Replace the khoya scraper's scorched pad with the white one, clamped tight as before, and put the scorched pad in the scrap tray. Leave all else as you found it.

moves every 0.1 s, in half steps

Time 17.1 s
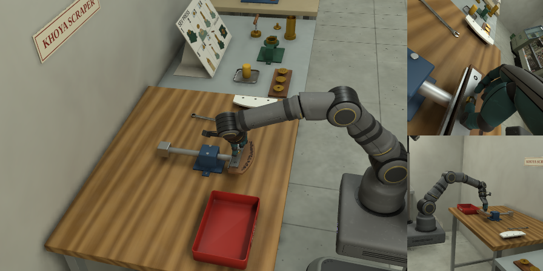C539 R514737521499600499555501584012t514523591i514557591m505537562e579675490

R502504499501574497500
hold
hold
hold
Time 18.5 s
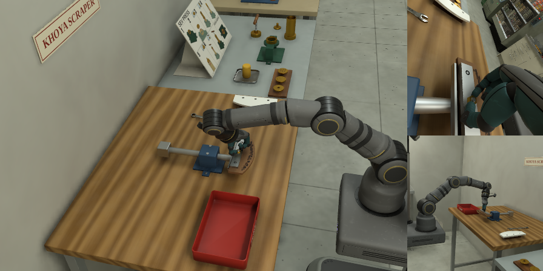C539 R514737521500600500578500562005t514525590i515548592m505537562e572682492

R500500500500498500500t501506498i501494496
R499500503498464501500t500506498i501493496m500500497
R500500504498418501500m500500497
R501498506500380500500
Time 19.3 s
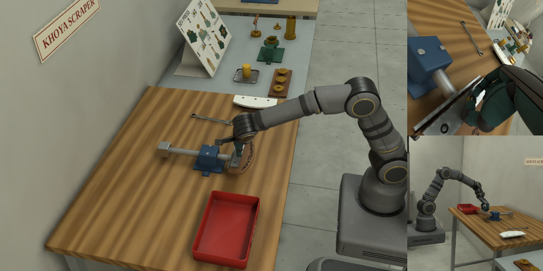C539 R514737522500600499490501599004t515526590i515547591m505537555e594665490

R499500503500362500500
R499500503500374500500
R498500501501390502500t499507497i501493497m500501498
R498500501501404502500
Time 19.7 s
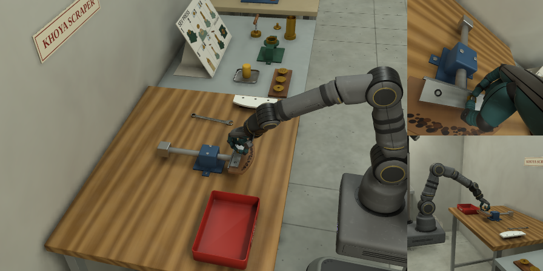C539 R513737521501600499423501564004t516526590i515548592m505537553e606661492

R499500503499410503500
R499500503500412500500
R499500503500412500500e496506541
R499500503498404501500
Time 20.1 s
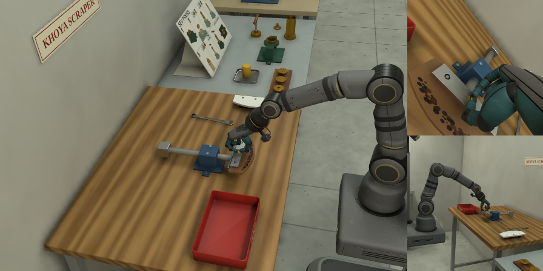C539 R513737521501600501401501516004t515527590i515548592m505538552e608661496

R498500501497386502500
R497500499497370502500e461534593
R497500499497360502500
R497498499497360502500
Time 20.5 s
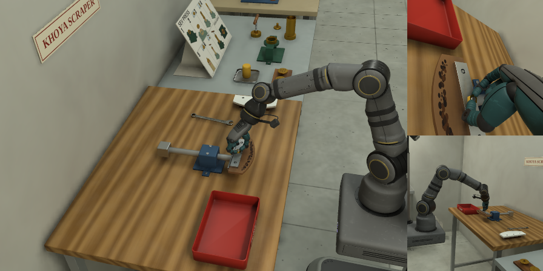C539 R513737521501600501415501447004t515527590i515548592m505538552e602666510

R500500500497360502500
R500500500498360501500
R502500499498360501500
R503500501499384498500
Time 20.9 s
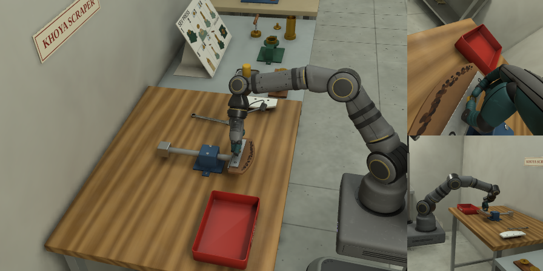C539 R513737520499600500483500401004t515526590i515548592m505538552e588680523

R501502502499430498500
hold
hold
hold
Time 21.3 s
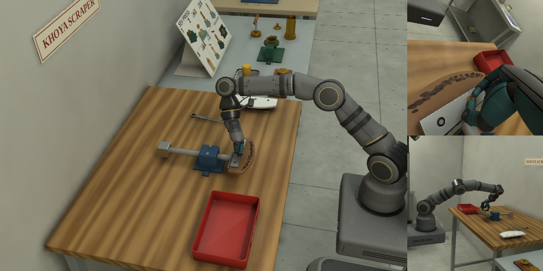C539 R513737520499600500514500401004t515526590i515548592m505538552e581686523

Rt499505498i501494497
R500500504499508498500t500502499i501498499
R498498505499522498500t500499500i500501500
R499496507500562500500t500498500
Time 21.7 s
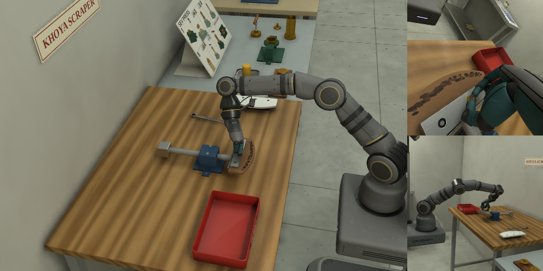C539 R513737520500600500507500400005t515526590i515549592m505538552e582686523

R498494505500600500500t500497500i500502500
R501494506500630500500t500497500i500502499
R500498504497642499500t500496500i499506499m500499502
R503500505497644499500t500498500i499506499m500499505
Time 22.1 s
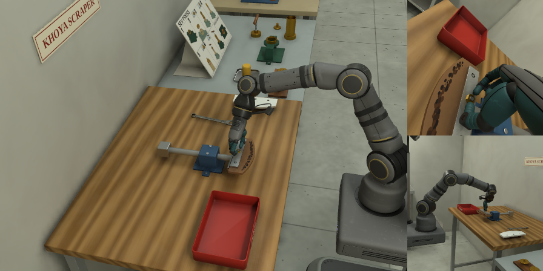C539 R513737521500600500446500416010t515522590i515552592m505538553e596672519

R503500505498644501500t499500501i499504500m500498506
R503500505500638500500m500499506
R502500503500634500500t500501500m500500505
R501500502500618500500t500501500
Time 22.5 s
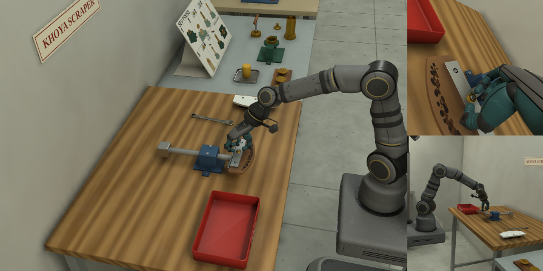C539 R514737522501600499401501484012t514522591i514556592m505536560e606662502

R500498500501604502500
R500498500501590502500m500500501
R500498500500588500500m500500501
R500498500500592500500
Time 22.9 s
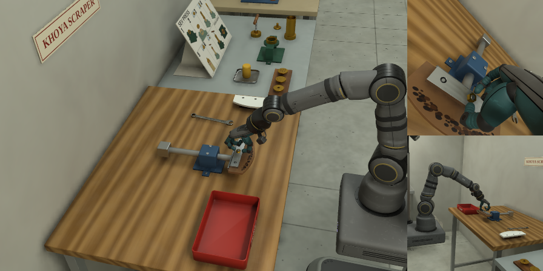C539 R514737521501600499412501547011t514523591i514556592m505536562e609660495

R499496503500598500500
R499498503503610501500
R499498503502624499500e432522490
R498500501502636499500
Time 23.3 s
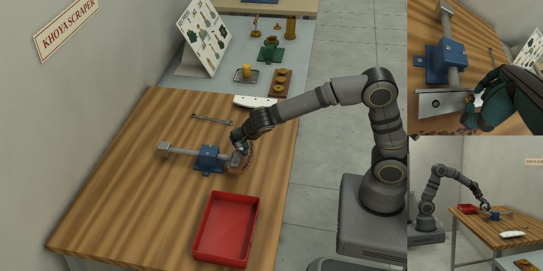C539 R514737522500600499460501592011t514523591i514556592m505536562e602662493

R500498500502642499500
R502502499502644499500
R501502497502644499500
R501504497500632500500
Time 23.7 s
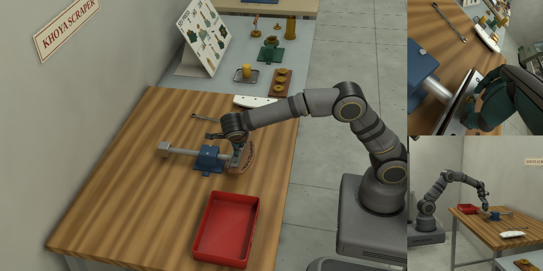C539 R514737521499600500543501590011t514523591i514556592m505536562e584671492

R501506497499616498500
R502504499499580498500
R502502499499544498500
hold
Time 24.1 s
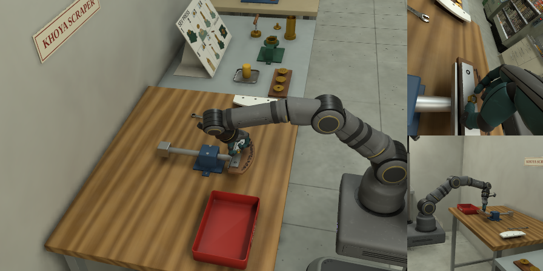C539 R514737521500600499579500562011t514523591i514556592m505536562e573682494

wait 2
R499500503i500499500
Rt500505500i500495500
hold
Ri501495500
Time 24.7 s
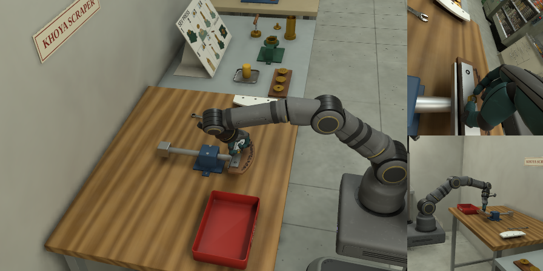C539 R514737521500600499579501562006t514526591i515553592m505536562e572682494

Rt500497500i501495500
Ri501495500
hold
Rt500502499i500498498
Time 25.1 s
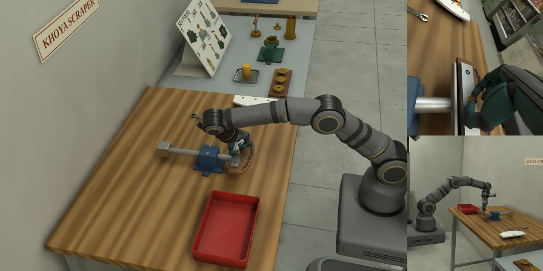C539 R514737521500600499579500562007t514523591i516548592m505536562e573682494

Rt501506498i501496497m500500498
Rt501507497i501494496m500500497
hold
R501500502500472500500t501506498i501493497m500500497
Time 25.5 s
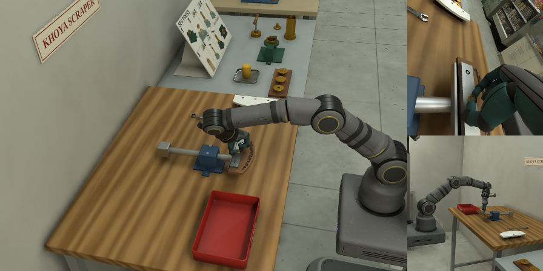C539 R514737521500600499579501562004t515526590i516548591m505536560e573682494

R500500504501426502500
R501498506501386502500m500500497
R501498506501366502500
R498500505502362499500m500500497
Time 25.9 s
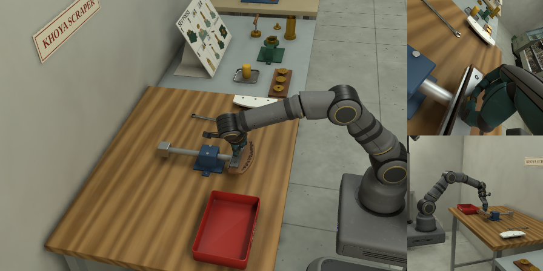C539 R514737521499600499535501594004t515526590i516547592m505537556e584671492

R498500505502360499500
R497500504500360500500
R497500504500360500500t500507497m500501498
R498500501500372500500
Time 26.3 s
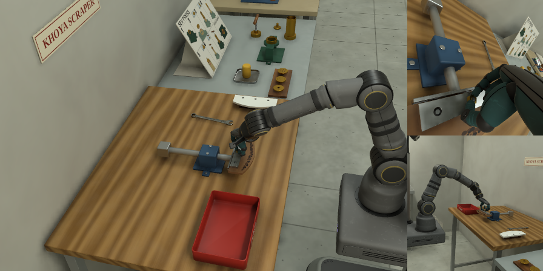C539 R514737522500600500463500593004t515526590i516547592m505537554e601662492

R498500501500388500500
R498500501498402501500
R497500504498408501500
R497500504498410501500e506500531
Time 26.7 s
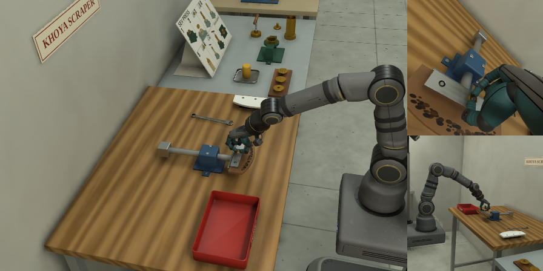C539 R513737521501600500410501543004t515527590i516548592m505538553e608661494

R497500504500412500500
R497500502498404501500
R497500499498388501500
R497500499497370502500
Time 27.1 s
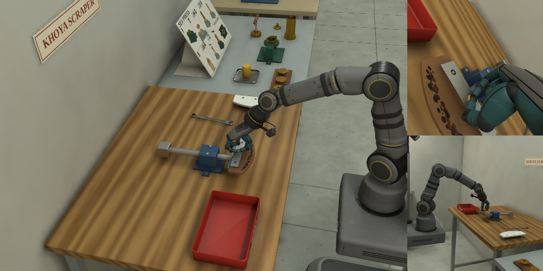C539 R513737521501600501401501487004t515527590i516548592m505538553e606662502

R497500499497362502500
R499500498497360502500
R499500498496360500500
R499500498497360499500
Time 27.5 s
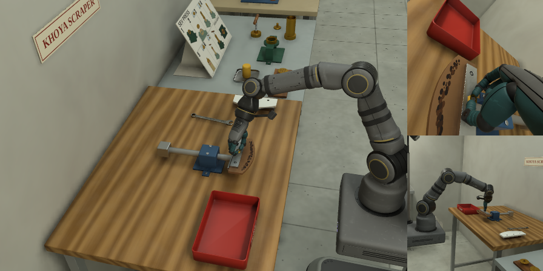C539 R513737521500600501442501418004t515526590i516548592m505538553e597671517

R502500499497360499500
R503500501497382499500
R501500502499426498500
R501502502499468498500
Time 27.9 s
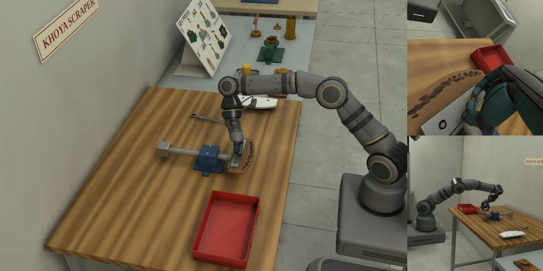C539 R513737520499600500510500401004t515526590i516548592m505538553e582685523

R501500502499492498500
hold
hold
Rt499506498i501492496
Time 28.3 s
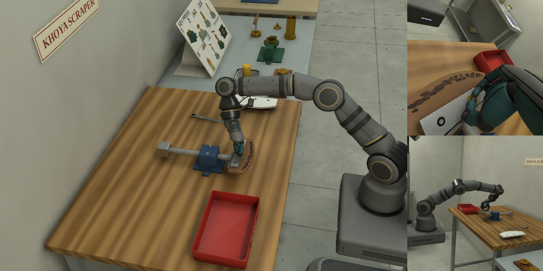C539 R513737520500600500514500401004t515526590i516548592m505538553e581686523

R500500504500504500500t500503499i501496498
R498498505500510500500t500501500i500499500
R498496505500536500500t500499500i500501500
R498496505500578500500t500498500i500501500
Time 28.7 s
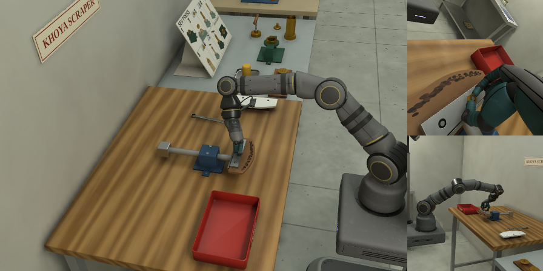C539 R513737520500600500502500400005t515526590i515550593m505538553e582685523

R500496504500616500500t500497500i500502499
R501496506499636498500t500496500i500502499
R501498506497642499500i499506499m500499503
R501500506498644501500t500499500m500500505
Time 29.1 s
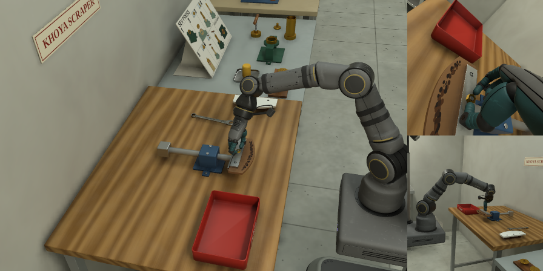C539 R513737521500600500431500428011t515522590i515554592m505537555e597671517

R503500505500642500500m500500505
R504500503500638500500i500501500m500500505
R504500503500628500500m500500504
R501498502501612502500m500500503
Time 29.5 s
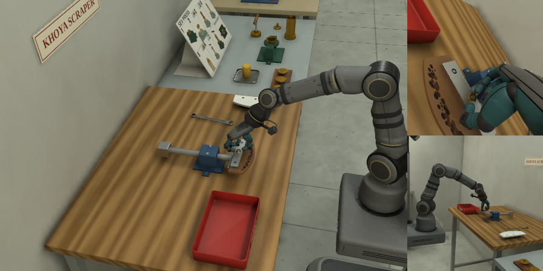C539 R514737522501600499400501501011t515523590i515556591m505537561e607662501

R500498500501598502500m500500502
R498498501501590502500
R500498500500590500500
R499498503500594500500
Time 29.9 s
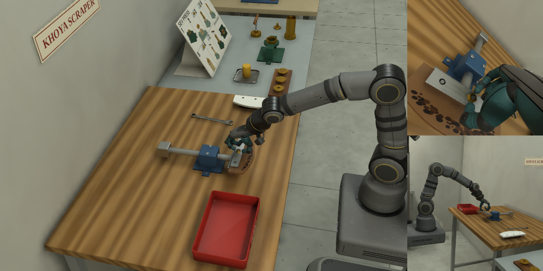C539 R514737521501600499415501552011t515523590i515556591m505537562e609660494

R499498503501600502500
R499498503503614501500
R499498503503628501500
R500498500502640499500e405538489
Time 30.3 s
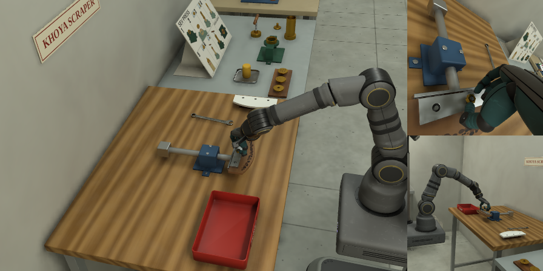C539 R514737521500600499467501594011t515523590i515556591m505537562e601662493

R500500500500644500500
R501502497500644500500
R501504497500640500500
R501504497501626497500
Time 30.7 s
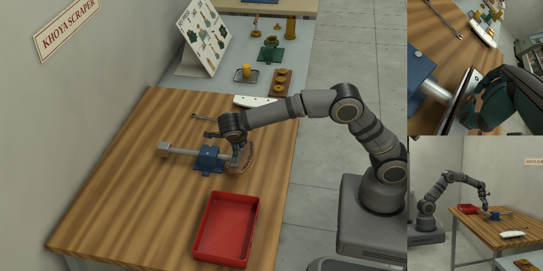C539 R514737521499600499541501591011t515523590i515556591m505537562e583672492

R501504497501604497500
R502504499499566498500
R502502499500532500500
hold
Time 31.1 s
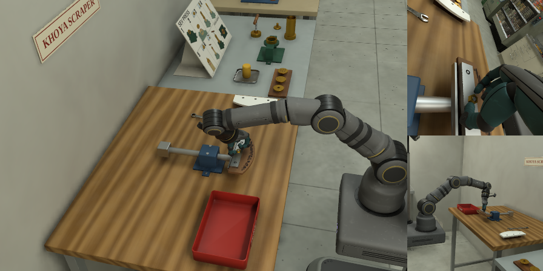C539 R514737521500600500579500561011t515523590i515556591m505537562e573682494

hold
hold
Rt500502500i500497500
Rt500505500i500495500
hold
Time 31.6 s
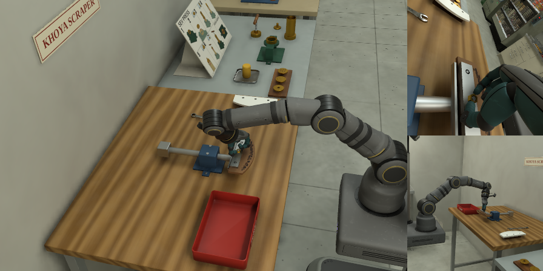C539 R514737521500600500579500562007t515525590i515553592m505537562e573682494

Ri501495500
Rt500497500i501495500
Ri501495500
Rt500500499i500499499
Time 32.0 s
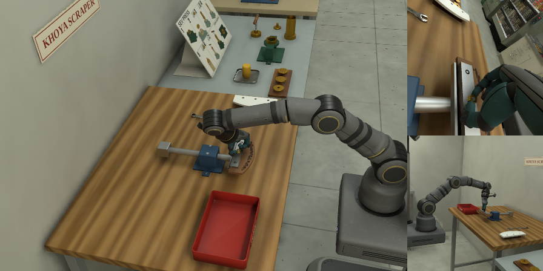C539 R514737521500600500579500562006t515524590i516549592m505537562e573682493

Rt500504499i500497498m500500499
Rt501507498i501495497m500500497
Ri501495497
R499500503500492500500t500506498i501493497m500500497
R500500504500454500500t500506498m500500497
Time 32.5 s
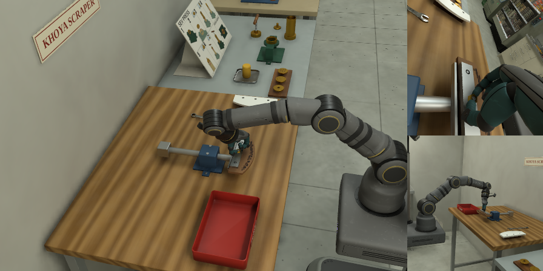C539 R514737521500600500577500564004t515527590i515548592m505537558e573682493

R501500506500410500500
R501498506500376500500m500500497
R499498507500362500500
R498500505500360500500
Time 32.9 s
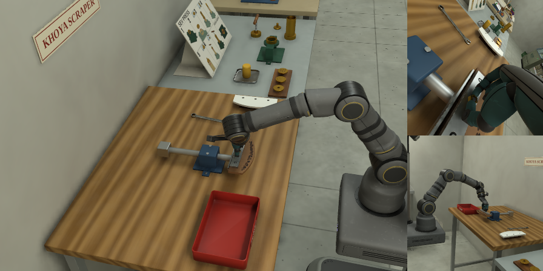C539 R514737521500600500527500596004t514526590i515548592m505537555e585670491

R498500505500360500500t501507497m500500498
R497500504500362500500
R497500504500364500500
R497500502498376501500
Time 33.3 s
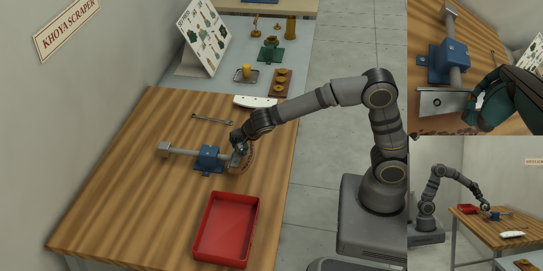C539 R514738522501600500439501579003t515526590i515548592m506537554e602662492

R498500501498390501500
R497498502498402501500
R497498502500408500500e513500527
R497498502498410501500
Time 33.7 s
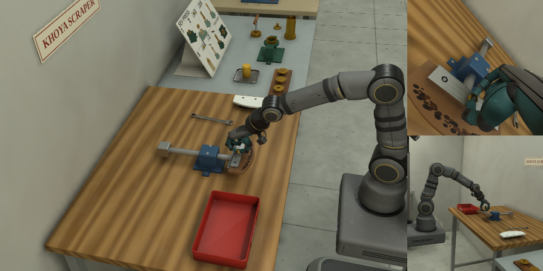C539 R513738521501600501405501530003t515527590i515548592m506537554e608661495

R497500502498410501500
R496498500497396502500
R497498499497380502500
R496498497495366503500
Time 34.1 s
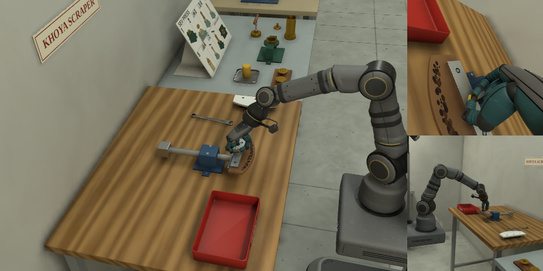C539 R513738521501600501405501468003t515527590i515548592m506537554e606663504

R496498497497360502500
R499498498496358500500
R499498498497358499500
R502498499497360499500
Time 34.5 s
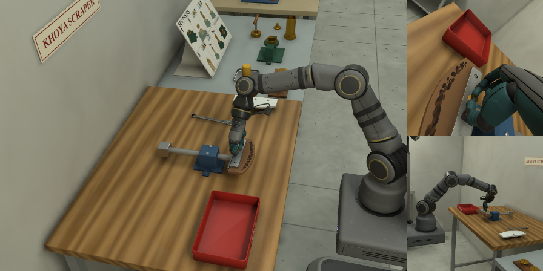C539 R513737521500600501461501408003t515527590i515548592m506537554e595674520

R502498499497366499500
R503498501497404499500
R503500501499448498500
hold
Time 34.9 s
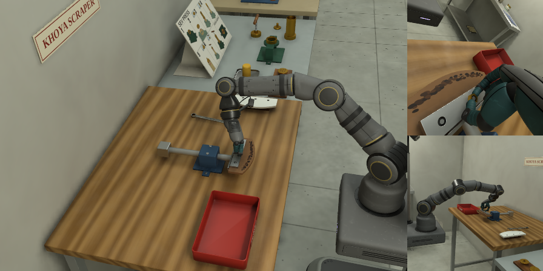C539 R513737520500600500513500401003t515527590i515548592m506537554e581687523

hold
hold
R499498503500504500500t500503499i501496498
R500496504500512500500t500501500i500499500
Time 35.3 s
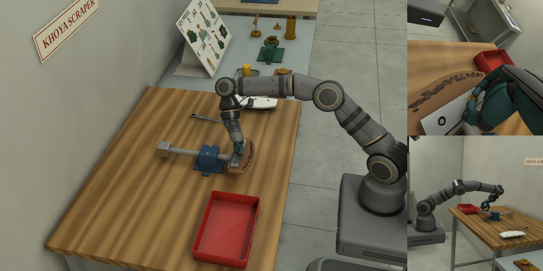C539 R513737520500600500513500401003t515527590i515548592m506537554e581687523

R498494505500536500500t500499500i500501500
R498494505500578500500t500498500i500501500
R500496504500614500500t500497500i500501499
R502496503500636500500t500497500i500502499
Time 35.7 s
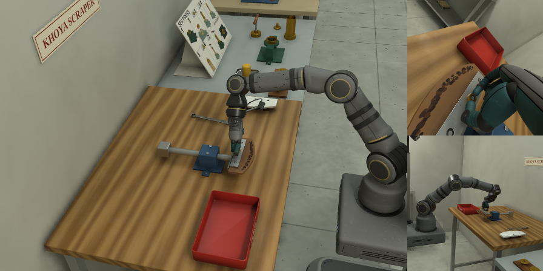C539 R513737521500600500467500405007t515525590i515551592m506537554e589679523

R502498503500642500500t500496500i499506499m500500503
R500500504500644500500t500499500i499506499m500500505
R503500505500642500500i500504500m500499506
R503500505500638500500i500501500m500500505
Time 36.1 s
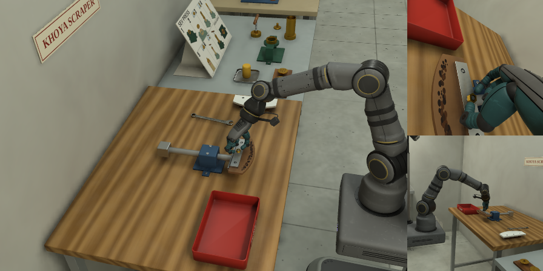C539 R513737521501600500412501453011t515523590i514557591m506536558e603665509

R502498503501628502500i500499500m500500504
R501498502501612502500
R500498500501598502500
R500498500501590502500
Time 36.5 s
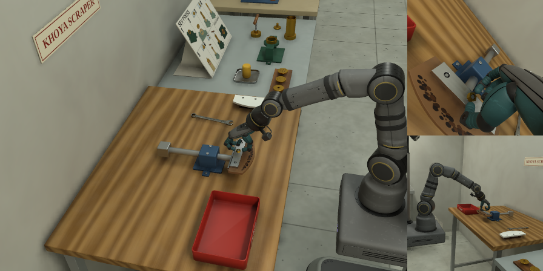C539 R514737522501600500404501528011t515523590i514556591m506536562e609661496

R499498498500590500500
R498498501501594502500e481502479
R499498503501600502500
R499498503503614501500
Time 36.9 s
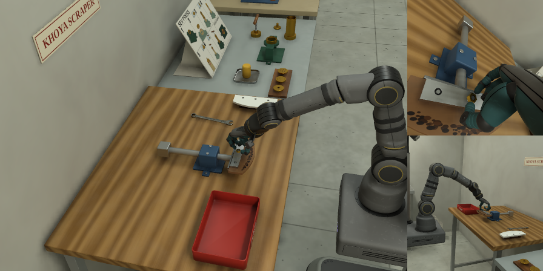C539 R514737521500600499428501570011t515523590i514556591m506536562e606661493

R501498502502630499500
R500498500502640499500
R500500500500644500500
R502502499500644500500
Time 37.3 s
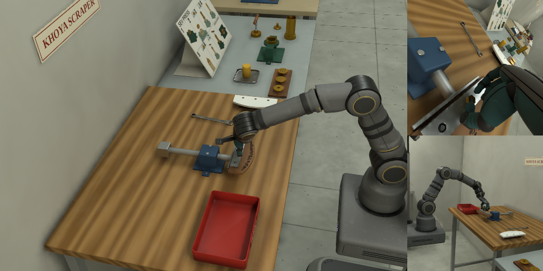C539 R514736522499600499510501599011t515523590i514556591m506536562e592666491

R501504497500640500500
R500506496501626497500
R501506497501604497500
R502504499499566498500
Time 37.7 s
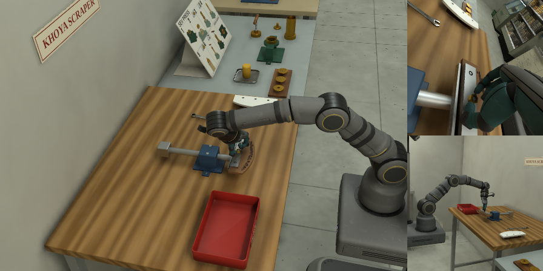C539 R514737521500600500574500568010t515523590i514556591m506536562e575679492

R503500501500532500500
hold
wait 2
Rt500502500i500498500
Rt500504500i501495500
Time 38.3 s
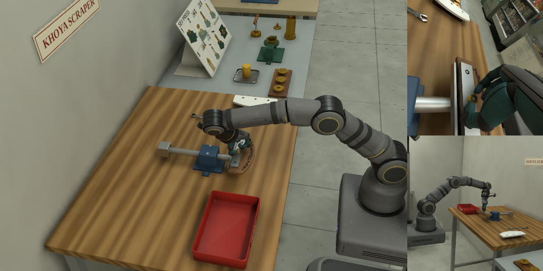C539 R514737521500600500579500561009t515524590i515555591m506536562e572682493

hold
Rt500503500i501495500
Rt500498500i500495500
Ri500496500
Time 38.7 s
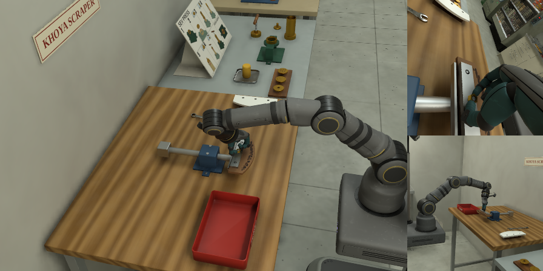C539 R514737521500600500579500562005t515526591i515550592m506536562e572682493

Rt500500499i500500499
Rt500504499i500498498m500500499
R498500501t501506498i501495497m500500497
Rt500506498
R499500503500492500500t500506498i501494498m500500497
R500500504500454500500m500500497
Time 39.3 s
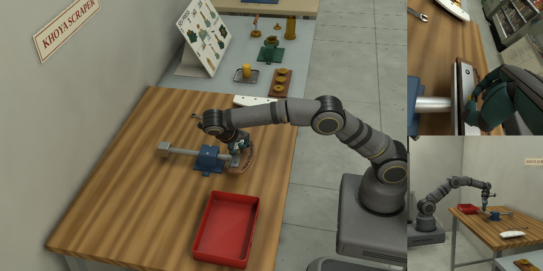C539 R514737521500600500579500562004t515527590i515549591m506537559e573682493

R501500506500410500500i501493497
R501498506500374500500t501507498m500500497
R501498506500362500500t501507497
R498498505500360500500
